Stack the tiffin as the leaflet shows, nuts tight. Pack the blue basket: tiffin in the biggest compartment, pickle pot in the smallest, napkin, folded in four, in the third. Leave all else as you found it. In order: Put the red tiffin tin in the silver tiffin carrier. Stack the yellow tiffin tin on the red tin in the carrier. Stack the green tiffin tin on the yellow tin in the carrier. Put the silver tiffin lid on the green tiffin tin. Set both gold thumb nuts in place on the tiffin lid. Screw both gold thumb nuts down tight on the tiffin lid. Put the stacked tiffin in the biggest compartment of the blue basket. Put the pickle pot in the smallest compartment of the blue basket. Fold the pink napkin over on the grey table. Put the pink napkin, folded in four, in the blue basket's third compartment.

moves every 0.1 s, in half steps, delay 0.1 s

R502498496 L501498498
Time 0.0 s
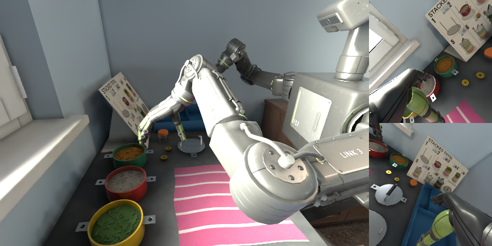C524 R528554457500600499400500507096t515488623i521606624m504606625r487607622l472604602e592543509 L483564370500600500600500493096t515512623i521394624m504394625r487393622l472396602e529543299

R502492496 L501492498
R503478499e500482500 L504478497e500482500
R503460499e500466500 L504462497e500466500
R503448499e498456499 L502448496e500454500
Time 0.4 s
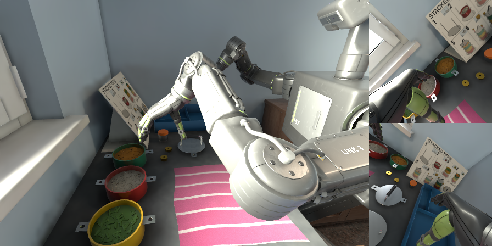C524 R528551457500600499400500507096t515488623i521606624m504606625r487607622l472604602e592541509 L483561370500600500600500493096t515512623i521394624m504394625r487393622l472396602e529541299

R502450496e496456498 L501450498e499454502
R501452498e498456499 L501452498e499454502
R501460498e504458502 L501462498e501460498
R501476498e508466502 L504476497e502472496
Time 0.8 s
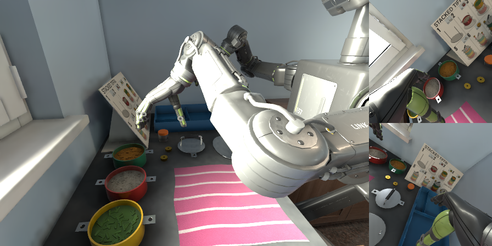C524 R528541457500600499400500507096t515488623i521606624m504606625r487607622l472604602e591532509 L483551370500600500600500493096t515512623i521394624m504394625r487393622l472396602e529531299

hold
R504498497
L501498498
hold
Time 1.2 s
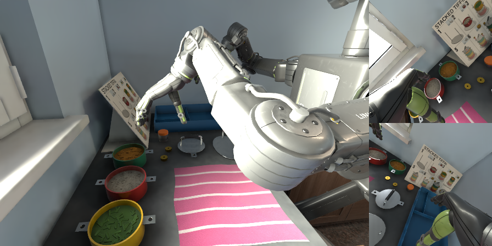C524 R528539457500600499400500508096t515488623i521606624m504606625r487607622l472604602e592528510 L483549370500600500600500493096t515512623i521394624m504394625r487393622l472396602e529528298

hold
B500500497
B499500490
B498500478
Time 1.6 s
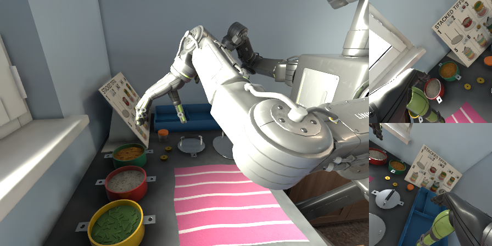C524 R528539457500600499400500508096t515488623i521606624m504606625r487607622l472604602e592528510 L483549370500600500600500493096t515512623i521394624m504394625r487393622l472396602e529527299

L503498499 B496501466
B495501455
B494501446
B494501438
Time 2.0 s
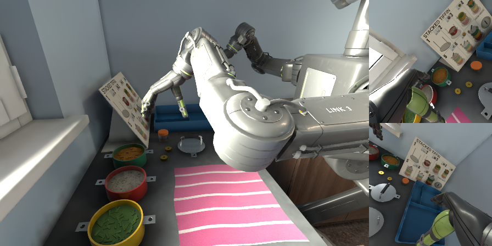C524 R539539466500600499402500519096t515488623i521606624m504606625r487607622l472604602e606528511 L485549385500600500598500482096t515512623i521394624m504394625r487393622l472396602e523527307

B493501432
B492501426
B492501422
B492502421
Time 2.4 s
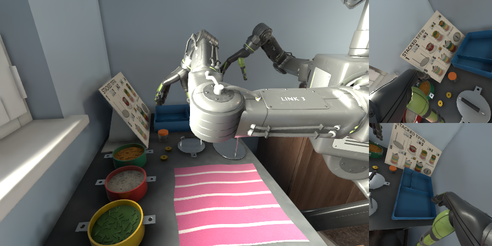C524 R563539480500600499408500539096t515488623i521606624m504606625r487607622l472604602e636528510 L492549412500600500592500461096t515512623i521394624m504394625r487393622l472396602e514528327

B492502421
B492501424
B493501428
B493501434
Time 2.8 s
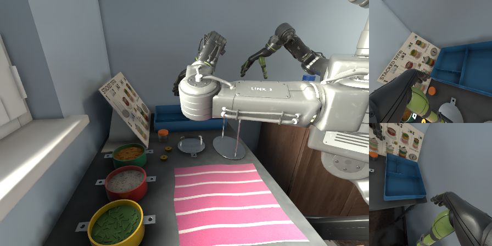C524 R591539489499600499420500559096t515488623i521606624m504606625r487607622l472604602e670528501 L507549439500600500581500441096t515512623i521394624m504394625r487393622l472396602e508528352

B494501441
B495501450
B496501460
B497500470
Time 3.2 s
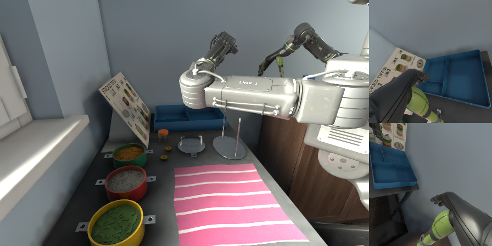C524 R613539492499600500431500572096t515488623i521606624m504606625r487607622l472604602e694528489 L522549456500600500570500428096t515512623i521394624m504394625r487393622l472396602e508528372

B498500482
hold
hold
L496498494t500499500i500501500m500501500r500501500l500501500 B500500500
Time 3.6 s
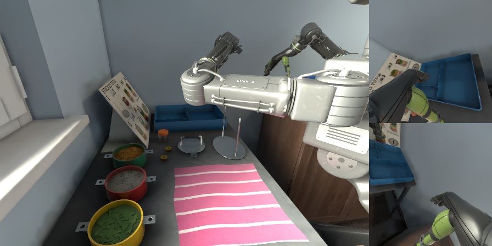C524 R619539492499600500434500575096t515488623i521606624m504606625r487607622l472604602e702528484 L526549461500600500566500425096t515512623i521394624m504394625r487393622l472396602e509528378

L486498478498506499500t500489501i500512501m500512500r500512500l500509505
L471498458498514499500t500488501i500514501l500508504
L452498433497522496500t500486501i500513500m500512500r500512500
L436498415495526496500t500487500i500512500m500512500r500512500l501511503
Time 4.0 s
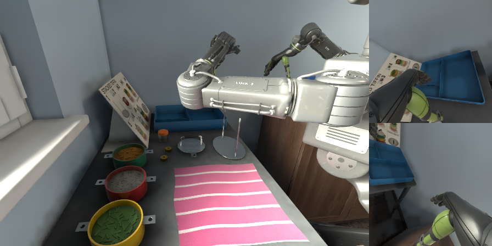C524 R619539492499600500434500575096t515488623i521606624m504606625r487607622l472604602e702528484 L522549455500600499561499421080t515501624i521407625m504405625r488404622l472404607e507528373

L427498406494530495500t500488500i500512500m500512500r500512500l500513502
L426498403493532497500t500488500i500512500m500512500r500512500l500512501
L428498404493532497500t500489500i500512500m500512500r500512500l500508499e491500396
L428498404493532497500t500490500i500512500m500512500r500512500l500508499
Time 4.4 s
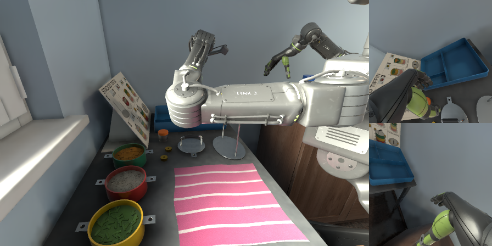C524 R619539491499600500434500575096t515488623i521606624m504606625r487607622l472604602e702528484 L506549435502600494542493409050t515486625i521422625m504419625r488419622l473420610e501531351

L426498403493530497500t500491500i500505500m500511500r500511500l500509500
L426498403492530498500t500498500i500504500m500505500r500505500l500504500
L428500404492532498500t500497500m500503500r500503500l500503500
L430506405492532498500t500497499
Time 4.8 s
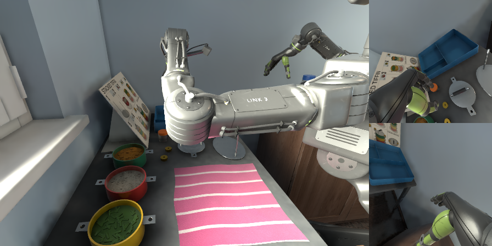C524 R619539491499600500434500575096t515488623i521606624m504606625r487607622l472604602e702528484 L490549414502599488520487403032t515478625i521431625m504431625r488431622l473428609e502531332

L431520408494532499500t501485496i500508498m500505498
L434534410493530501500t500495499i500503499m500502499
L438552416493528501500t501488497i500507498m500504499
L442566422493526501500t499506502i500496501m500498501
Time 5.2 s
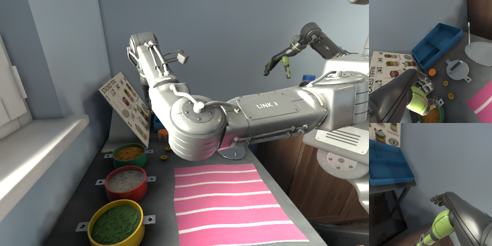C524 R619539491499600500434500575096t515488623i521606624m504606625r487607622l472604602e702528484 L475555394500598482498482402018t516469622i521436624m504434624r488432622l473429609e504532320

L444572427493524501500
L448572432495524502500m500497501
L456568439495522502500e507504486
L464558450495518502500
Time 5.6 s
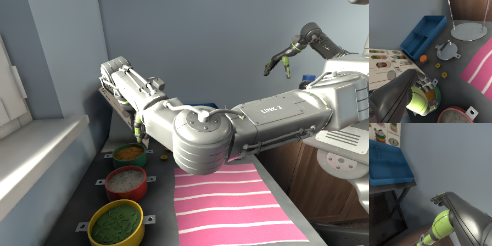C524 R619539491499600500434500575096t515488623i521606624m504606625r487607622l472604602e702528484 L463571378496598478480478404026t515473624i521433625m504433625r488432622l473429609e506535314

L476544467497512501500
L489534481
L496518494
hold
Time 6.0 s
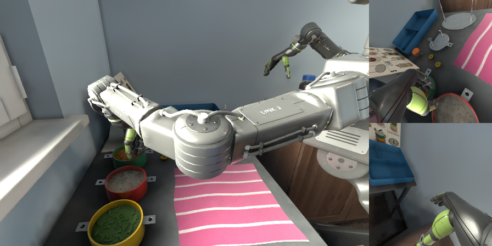C524 R619539491499600500434500575096t515488623i521606624m504606625r487607622l472604602e702528484 L458580372494597477473476407026t515474624i521433625m504432625r488432622l473429609e507536314

hold
hold
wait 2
L502494501
hold
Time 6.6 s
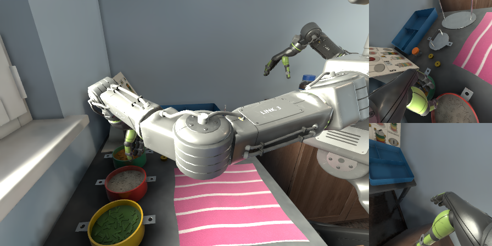C524 R619539491499600500434500575096t515488623i521606624m504606625r487607622l472604602e702528484 L458581372494597477474476407026t515474624i521433625m504432625r488432622l473429609e507536313

hold
L503498499
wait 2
R501500498
R495500496496498503500
R487504490493496506500
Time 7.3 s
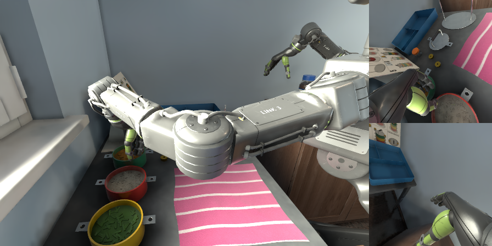C524 R619539491499600500434500575096t515488623i521606624m504606625r487607622l472604602e702528484 L458580372494597477474476407026t515474624i521433625m504432625r488432622l473429609e507536313

R480506482489494508500
R473506474487492509500
R466506469483490512500
R461508462478488514500e493506506
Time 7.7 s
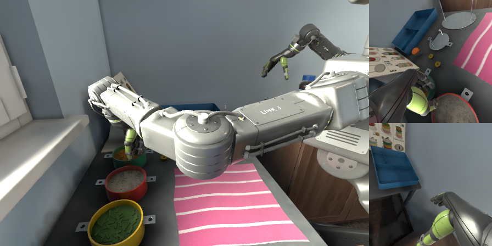C524 R614540487494600492431502572096t515488623i521606624m504606625r487607622l472604602e701529485 L458580372494597477474476407026t515474624i521433625m504432625r488432622l473429609e507536313

R456508453474488517500e491502505
R452504447469488519500e490508507
R449500439464486521500e488512507
R447496433459488523500e486508507
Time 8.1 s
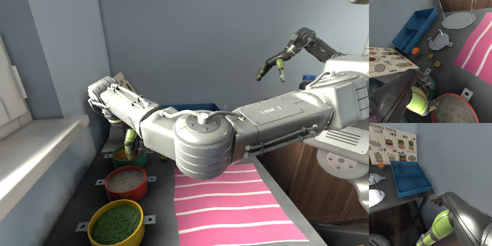C524 R604542477484595473424506565096t515488623i521606624m504606625r487607622l472604602e698530486 L458580372494597477474476407026t515474624i521433625m504432625r488432622l473429609e507536313

R448488427451490524500e486512507
R450480423447490524500e483518508
R450472423442492526500e481518507
R451462426436494523500e479518508
